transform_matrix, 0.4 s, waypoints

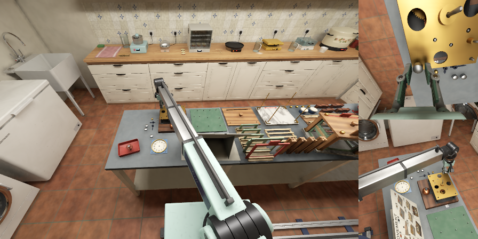R 929 283 110, 0 0 -100, -99 11 0, 31. Base. Head -2 48. Camera 34 167 900, 67 -3 -74, -4 -100 0
matrix: -0.113 -0.994 0.000 0.929 -0.994 0.113 0.001 0.283 -0.001 0.000 -1.000 0.110; gripper: 0.031
base: 0.000 0.000 0.000
head: -0.043 0.831

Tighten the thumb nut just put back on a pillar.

matrix: 0.611 -0.792 -0.001 0.929 -0.792 -0.611 0.001 0.283 -0.002 0.000 -1.000 0.110
base: 0.000 -0.001 0.000
